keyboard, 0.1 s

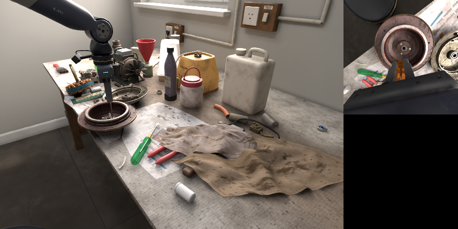R -222 331 713, 0 100 0, -32 0 95, 19. Base. Camera 461, 0 49 87, 100 0 0

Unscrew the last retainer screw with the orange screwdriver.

> d1 q13 x19
